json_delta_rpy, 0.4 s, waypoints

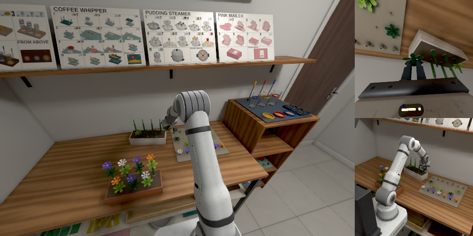R 748 55 175, 47 15 -87, -33 94 -2, 12. Base. Camera 10 131 765, 81 -18 -56, -21 -98 0

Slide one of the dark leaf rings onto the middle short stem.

{"arm": {"position": {"x": 36.9, "y": 148.7, "z": 33.8}, "rotation": {"roll": 0.2, "pitch": -0.5, "yaw": -1.3}, "grip": 0.00}, "base": {"forward": 0.1, "left": 0.0, "turn_left": 0.0}}
